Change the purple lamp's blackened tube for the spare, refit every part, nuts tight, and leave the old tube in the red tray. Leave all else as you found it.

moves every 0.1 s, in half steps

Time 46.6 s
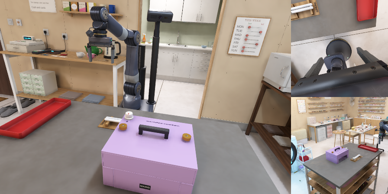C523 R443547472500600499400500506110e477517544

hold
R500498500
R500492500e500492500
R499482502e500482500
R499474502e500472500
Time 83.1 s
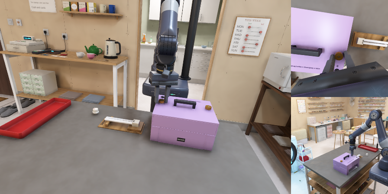C523 R522573410500600500401500487032e526454468

R499498502500618500500
R500500500500618500500
R500500500499620502500
R499500502499620502500
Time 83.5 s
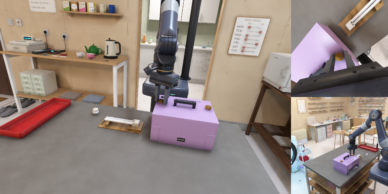C523 R522573409500600500427500568032e526454467

R499498502500618500500
R499498502500618500500
R499498502500622500500
R499500502500620500500
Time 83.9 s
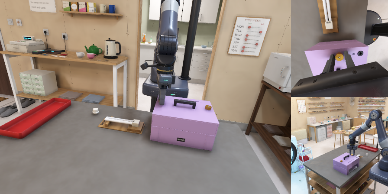C523 R522573410500600500507500600032e526454468

R499500502499618502500
R499500502499618502500
R499498502500620500500
R499498502500612500500
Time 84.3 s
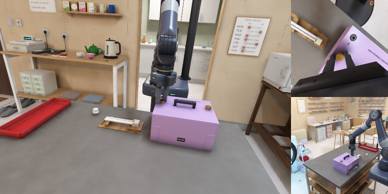C523 R522573410500600500581500558032e526454468

R500500500499568502500
R500500500499524502487
R499498502500504500500
hold
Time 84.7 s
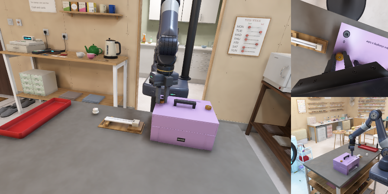C523 R522573410500600500591500540024e526454467

hold
hold
R497498501
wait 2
R497498501498450499500
R497498501498402499500
R497498501500382500500
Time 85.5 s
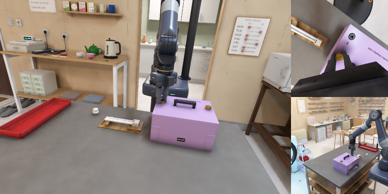C523 R522573409500600500572500570024e526454468

R497498501500382500500
R497498501500380500500
R497498501500380500500
R496498503500380500500
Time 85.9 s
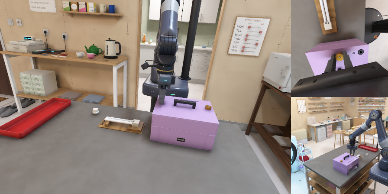C523 R522573409500600500492500600024e526454468

R498498504500380500500
R498498504500382500500
R498498504500380500500
R498498504503380499500
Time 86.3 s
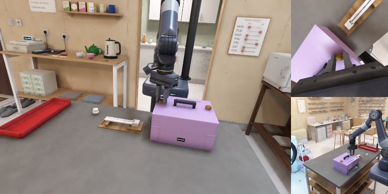C523 R522573409500600499417500556024e526454468

R497498505502382501500
R496498504500380500500
R496498504500382500500
R496498504502380501500
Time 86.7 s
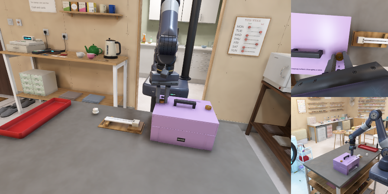C523 R522573409500600499404500472024e526454468

R496498504502380501500
R496498503500382500500
R497498501500382500500
R497498501500382500500
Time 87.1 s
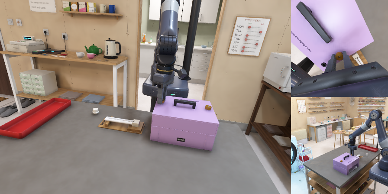C523 R522573409500600500461500408023e526454468

R496498503500382500500
R496498503500380500500
R496498503500382500500
R496498503501380498500
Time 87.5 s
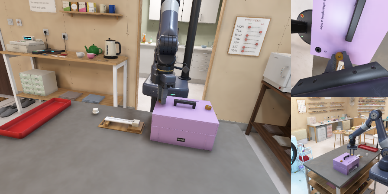C523 R522573409500600500546500411023e526454468

R496498503501388498500
R496498503500430500500
R496498503500474500510
R496498503500496500509
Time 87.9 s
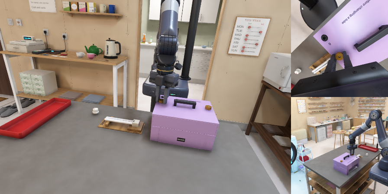C523 R522573409500600500585500448027e526454468

hold
hold
R501500503500508500500
R501500503500550500500
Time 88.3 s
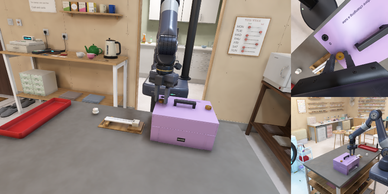C523 R522573409500600500584500446032e526454468

R499498502499594502500
R499498502499616502500
R499500502500620500500
R499500502500618500500
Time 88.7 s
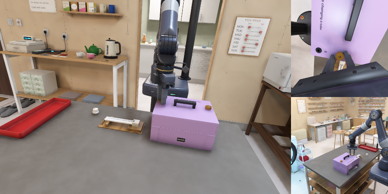C523 R522573410500600500522500402032e526454468

R499500502500618500500
R499498502500620500500
R499498502500620500500
R500498500499620502500
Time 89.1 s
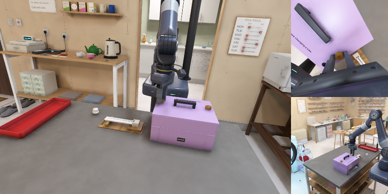C523 R522573410500600500438500421032e526454468

R500500500499618502500
R499500502500620500500
R499500502500618500500
R497498501500620500500
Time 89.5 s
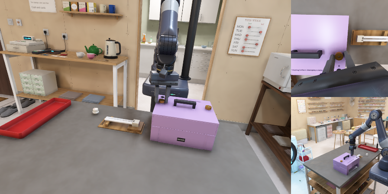C523 R522573409500600500400500498032e526454468

R499498502500620500500
R499500502500620500500
R499500502500618500500
R499500502499620502500
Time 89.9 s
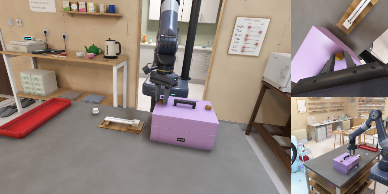C523 R522573409500600500435500576032e526454468

R499498502499620502500
R499498502500618500500
R499498502500618500500
R500500500499620502500
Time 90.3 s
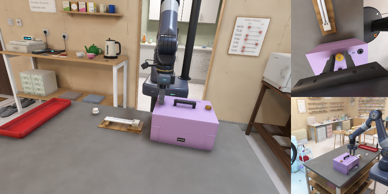C523 R522573410500600501518499598032e526454468

R500500500499620502500
R499500502500620500500
R499498502498612499500
R499498502499570502500
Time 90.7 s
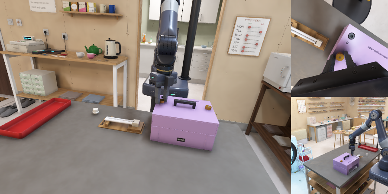C523 R522573409500600500586500550032e526454468

R499498502500526500486
hold
R499500502500500500500
hold
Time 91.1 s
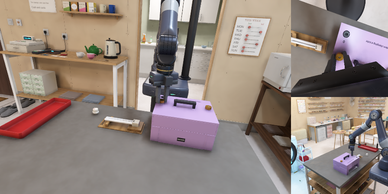C523 R522573410500600500592500540024e526454468

hold
hold
R497500501500450500500
R497500501500400500500
R497500501498380499500
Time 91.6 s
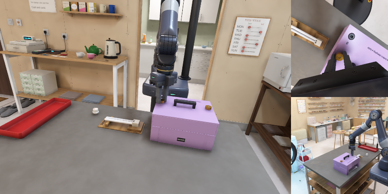C523 R522573410500600500580500561024e526454468

R497500501498380499500
R497500501500380500500
R499500502500382500500
R499500502500380500500
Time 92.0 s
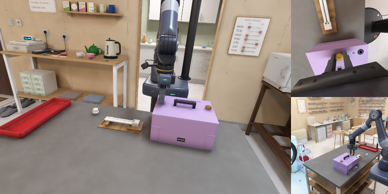C523 R522573409500600500492500600024e526454468

R498500504500380500500
R498500504500380500500
R498500504500382500500
R498500504501380498500
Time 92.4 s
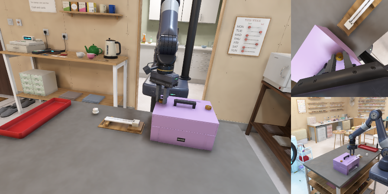C523 R522573409500600499418500557024e526454468

R497500505503380499500
R497500505502380501500
R496500504500380500500
R496500504500380500500
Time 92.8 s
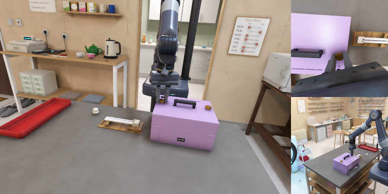C523 R522573409500600500404500472024e526454468

R496500503500380500500
R496500503500382500500
R496500503500380500500
R496500503500382500500
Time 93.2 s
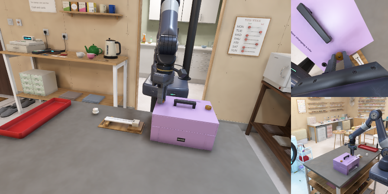C523 R522573409500600500460500408023e526454468

R496500503500380500500
R496500503500380500500
R496500503500382500500
R496500503500380500500
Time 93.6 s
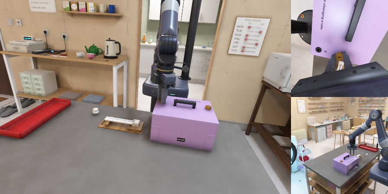C523 R522573409500600500546500411023e526454468

R496500503500388500500
R496500503500430500500
R496500503500476500510
R496500503501496498509
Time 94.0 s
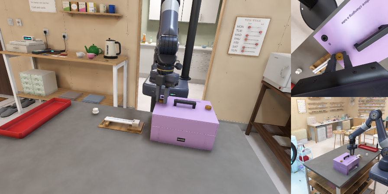C523 R522573409500600500585500447025e526454468

hold
R499498502500500500500
R499498502500508500500
R499498502500550500500
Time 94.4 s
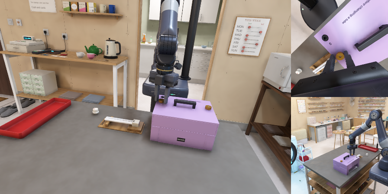C523 R522573410500600500584500446032e526454468

R499500502499594502500
R500500500499614502500
R500500500500618500500
R499498502500620500500
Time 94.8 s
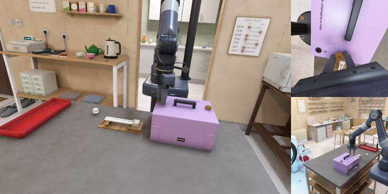C523 R522573409500600500522500402032e526454468

R499498502500620500500
R499498502500618500500
R499500502499618502500
R499500502499618502500
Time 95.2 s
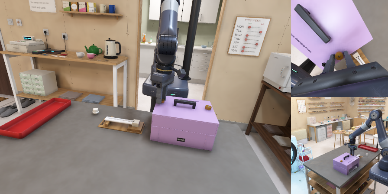C523 R522573409500600500447500415032e526454468

R499500502500620500500
R499498502500620500500
R499498502500620500500
R500500500500620500500
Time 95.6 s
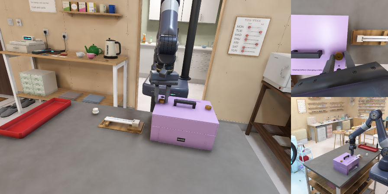C523 R522573410500600500400500499032e526454468

R499500502500620500500
R499500502500618500500
R499498502499618502500
R499498502499618502500
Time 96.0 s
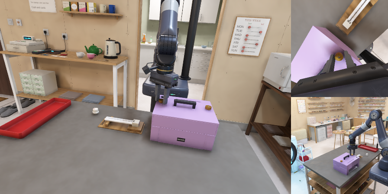C523 R522573409500600500436500576032e526454468

R499498502500620500500
R499500502500620500500
R500500500500612500500
R500500500500570500500
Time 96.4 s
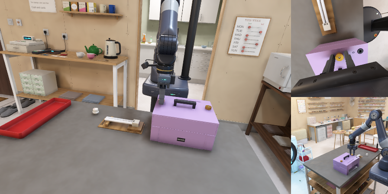C523 R522573409500600500517500599032e526454468

R499498502500526500487
hold
hold
hold
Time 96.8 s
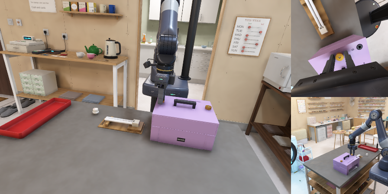C523 R522573410500600500528500596032e526454468

hold
hold
R499500502
hold
R499500502500500500494
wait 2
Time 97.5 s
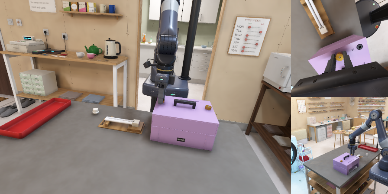C523 R522573409500600500528500596025e526454468

R499500502500450500500
R499500502498400499500
R499500502498382499500
R499500502500382500500
